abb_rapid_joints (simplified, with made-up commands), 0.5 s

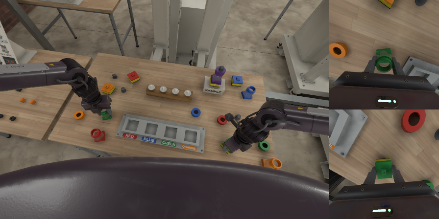R joints 82 70 -125 122 -54 -23 -80, 298 -282 28, 0 0 -100, 59 -81 0, 43. L joints 90 56 -124 98 -56 -4 -43, 437 312 39, 0 0 -100, 11 -99 0, 43. Torso joints 926. Base. Head 2 62. Camera 120 3 688, 47 2 -88, 4 -100 0
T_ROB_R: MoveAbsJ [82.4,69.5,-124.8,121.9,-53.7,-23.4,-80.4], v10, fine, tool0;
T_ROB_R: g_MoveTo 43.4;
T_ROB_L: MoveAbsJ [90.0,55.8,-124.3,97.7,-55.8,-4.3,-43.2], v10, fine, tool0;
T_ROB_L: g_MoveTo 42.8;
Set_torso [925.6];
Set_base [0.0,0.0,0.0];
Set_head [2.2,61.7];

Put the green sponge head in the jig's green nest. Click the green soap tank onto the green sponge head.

T_ROB_R: MoveAbsJ [83.9,67.9,-122.8,124.1,-58.1,-22.6,-73.0], v20, fine, tool0;
T_ROB_R: g_MoveTo 40.0;
T_ROB_L: g_MoveTo 29.4;
Set_base [-0.2,-0.1,0.0];
